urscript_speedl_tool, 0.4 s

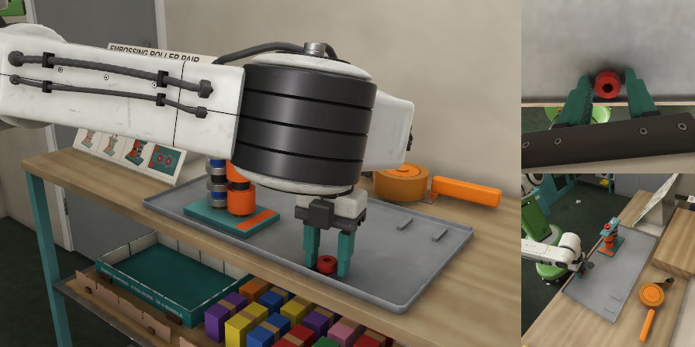R 102 410 669, 0 100 0, 87 0 -49, 42. Camera 432, 0 37 93, 100 0 0

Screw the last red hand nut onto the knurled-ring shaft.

speedl(in_tool([0.000, 0.000, 0.000, 0.00, 0.00, 0.00]), a=5)
rq_move(202)
